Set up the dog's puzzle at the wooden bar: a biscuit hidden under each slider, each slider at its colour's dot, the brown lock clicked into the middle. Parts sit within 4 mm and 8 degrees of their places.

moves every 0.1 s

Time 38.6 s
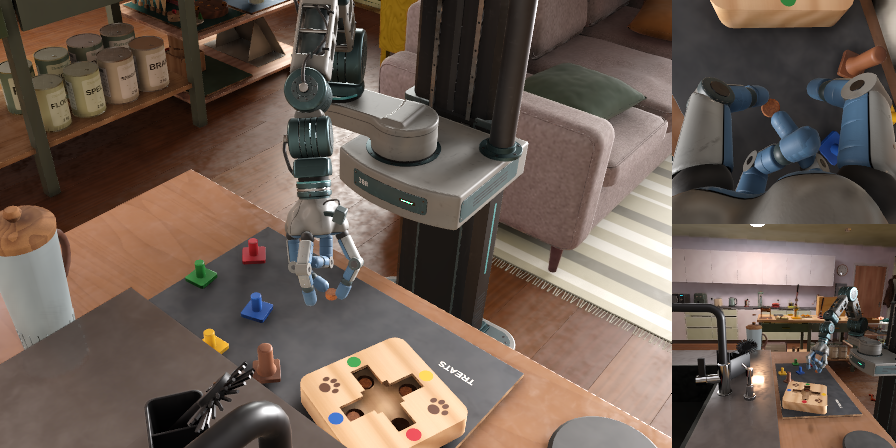C537 R496714489507586449406522525012t500463657i548500658m500494644r523500598e497607573

R521495446499496500500
R521496446500497500500
R521497446500497500500
R521498446499496500500
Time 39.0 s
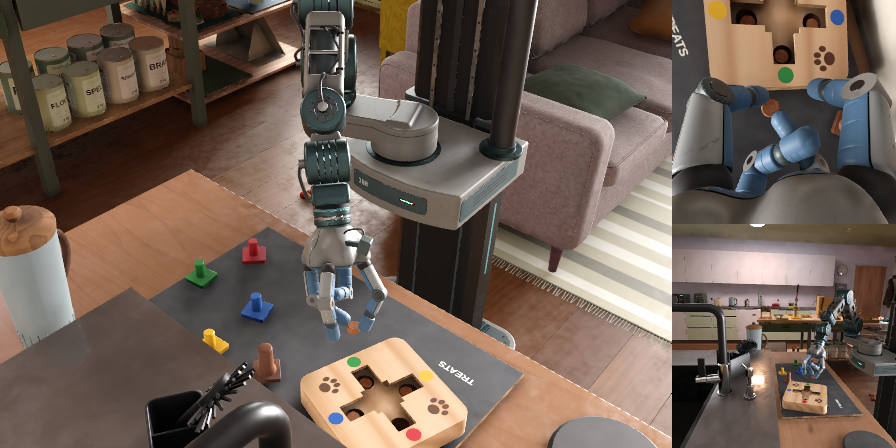C537 R505712466509586450405522520012t500463657i548500658m500494644r523500598e497612556

R521500446499496500500e505520460
R521501446499497500500e507524460
R520503447499497500500
R519506449499497500500
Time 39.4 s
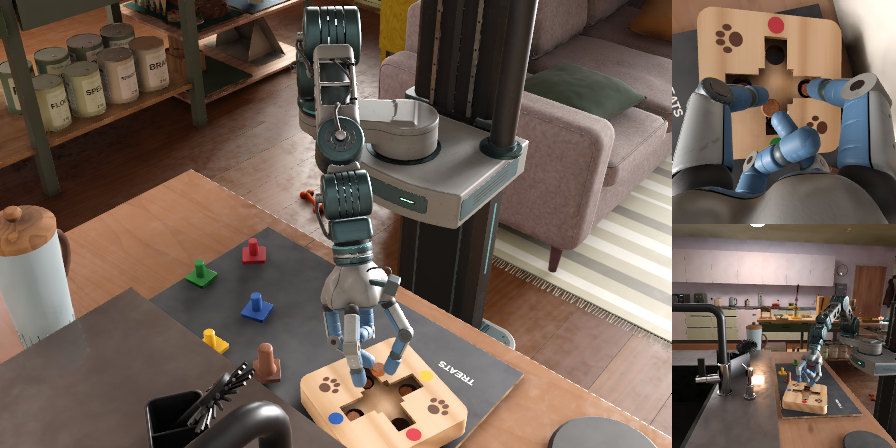C537 R514712444512586450404522515012t500463657i548500658m500494644r523500598e500622539

R518509453499497500500
R513511466499497500500
R507511480
R501508492
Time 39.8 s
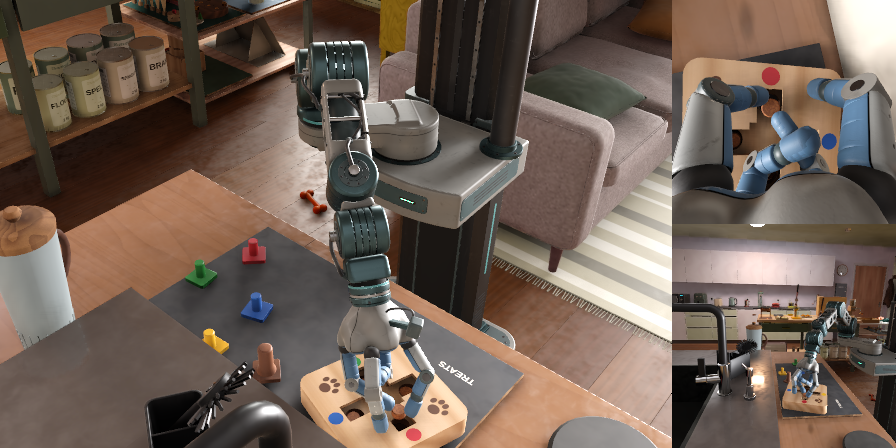C537 R520717429514586451403522511012t500463657i548500658m500494644r523500598e502630525

hold
hold
hold
R500500500
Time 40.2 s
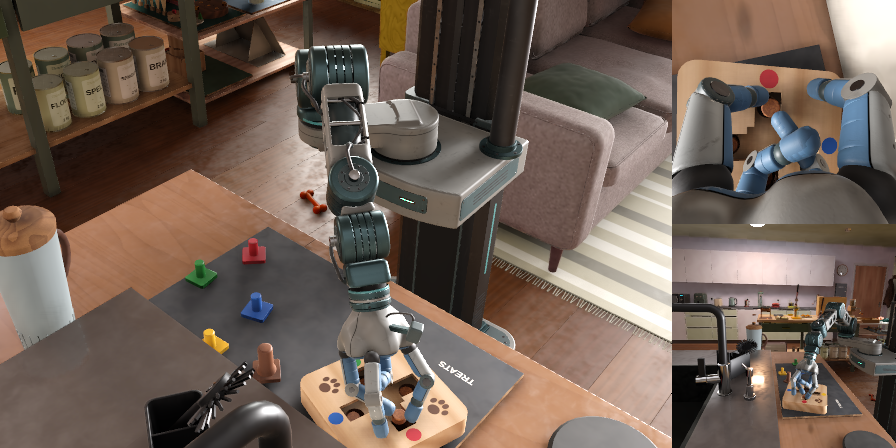C537 R519718428514585450403522511012t500463657i548500658m500494644r523500598e502630525

Rt500491500m500498499
Rt500483500m500497498
Rt500481499m500497498
Rt500493500m500500499
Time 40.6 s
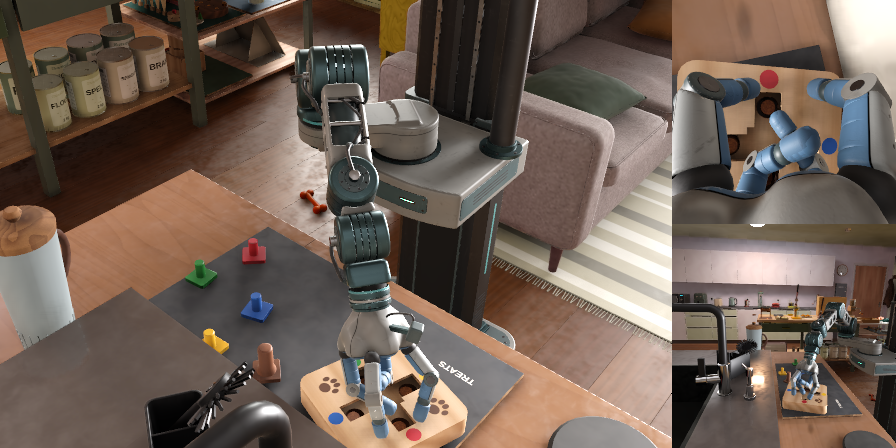C537 R520718428514585450403522511024t500448657i548500658m500492642r523500598e502630525

Rt500503501m500501501
Rt500507501
Rm500501501
hold
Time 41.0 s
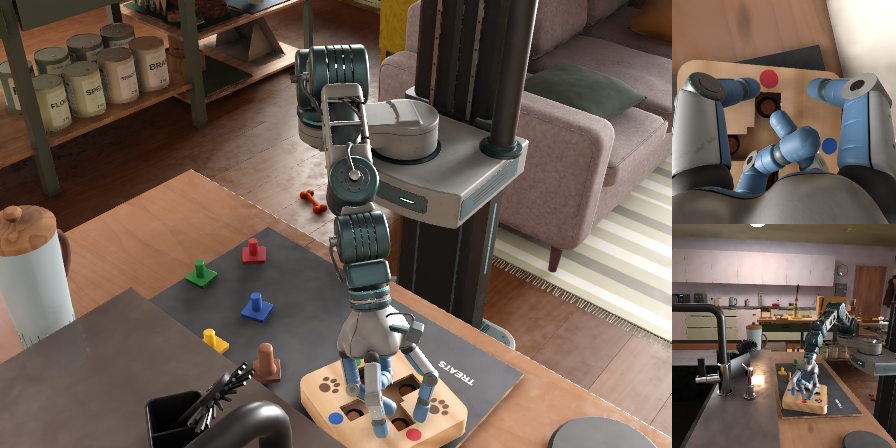C537 R520718428514585450403522511021t500452658i548500658m500493643r523500598e502630525

hold
hold
R496494508500500501500
R492488517500501501500
R485485530500503502500
